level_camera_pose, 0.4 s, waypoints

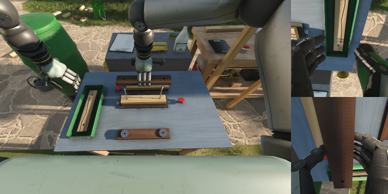R -7 432 408, 0 100 1, 2 1 -100, 50, tips 0 -34 144, 23 33 146, 0 33 146, -23 33 146. L -374 403 333, 0 100 0, -100 0 -3, 60, tips 0 40 145, 23 -38 147, 0 -38 147, -23 -37 147. Base. Head 0 56. Camera 657, 0 83 56, 100 0 0
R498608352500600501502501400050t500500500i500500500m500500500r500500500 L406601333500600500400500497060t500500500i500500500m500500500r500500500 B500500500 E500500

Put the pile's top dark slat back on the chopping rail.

R497612348500600500502500400035t500532488i500481496m500481496r500481496
